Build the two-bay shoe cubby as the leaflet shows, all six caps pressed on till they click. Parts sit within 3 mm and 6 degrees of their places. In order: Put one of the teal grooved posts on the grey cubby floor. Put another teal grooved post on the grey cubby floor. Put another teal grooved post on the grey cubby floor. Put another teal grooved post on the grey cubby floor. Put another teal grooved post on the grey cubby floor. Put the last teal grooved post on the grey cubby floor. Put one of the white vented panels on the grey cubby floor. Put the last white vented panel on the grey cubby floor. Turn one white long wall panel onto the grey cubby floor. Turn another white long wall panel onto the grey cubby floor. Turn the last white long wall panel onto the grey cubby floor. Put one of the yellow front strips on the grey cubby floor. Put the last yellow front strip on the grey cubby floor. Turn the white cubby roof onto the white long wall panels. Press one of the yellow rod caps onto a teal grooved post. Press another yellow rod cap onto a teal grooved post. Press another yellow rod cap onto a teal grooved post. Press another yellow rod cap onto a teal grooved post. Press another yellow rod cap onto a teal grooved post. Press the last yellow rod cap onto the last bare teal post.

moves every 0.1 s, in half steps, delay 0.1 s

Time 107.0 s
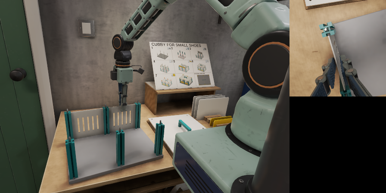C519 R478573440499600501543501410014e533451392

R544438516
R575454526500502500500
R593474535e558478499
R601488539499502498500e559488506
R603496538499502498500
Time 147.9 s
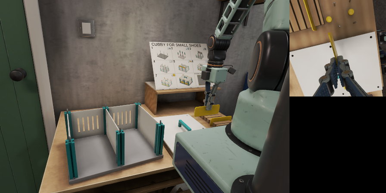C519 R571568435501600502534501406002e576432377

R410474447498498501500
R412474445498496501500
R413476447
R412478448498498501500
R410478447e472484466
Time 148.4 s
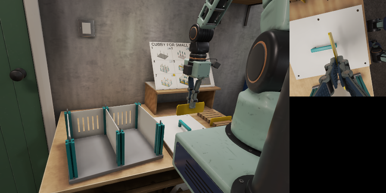C519 R546561421501600502537501407002e564425366

R412478445498498501500
R412480445498496501500
R409480445
R410482447498498501500
R411484444498498501500
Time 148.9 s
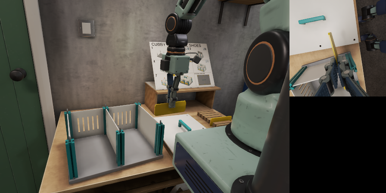C519 R524556408500600502538501408002e556422357

R412486445498496501500
R409486445
R410488447498498501500
R410492447498498501500
R408494446e469510512
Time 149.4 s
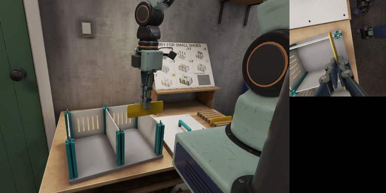C519 R499552393500600501541501409002e548422354

R408498446498498501500e465512518
R409500445e459514516
R413506447501498502500e453516515
R418510450501498502500
R434512460
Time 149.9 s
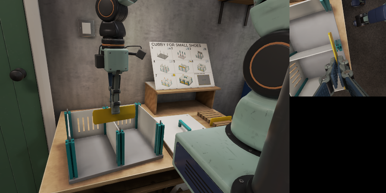C519 R474553378501600501542501409002e536426359

R453510471
R479506486
R495502497
R500500500
hold
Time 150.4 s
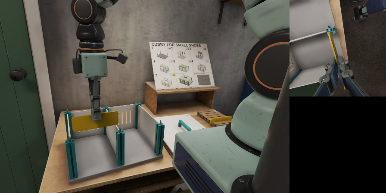C519 R466554373500600501542501409002e532428360

hold
R498508501
R496520501
R496524501
R497524500
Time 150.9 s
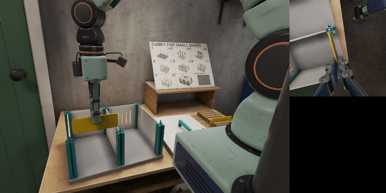C519 R465558373500600501542501409002e530430361

R500524500
R500526500
R500530500
R500534500
R500546500
